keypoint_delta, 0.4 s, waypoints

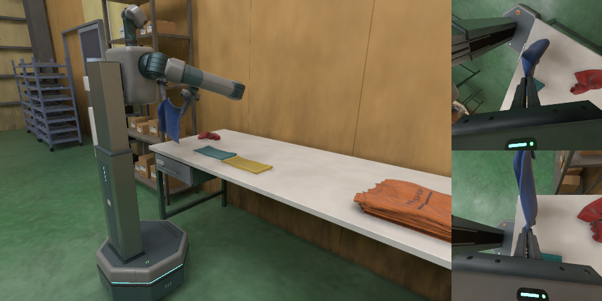R -297 292 1821, -45 87 20, 72 22 66, 3. L -444 216 1960, 22 86 -45, 22 41 89, 5. Base. Camera 1356, 0 30 96, 100 1 0

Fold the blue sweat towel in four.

R468468497515509437506512431 L468540489502486475493491488 B500500500
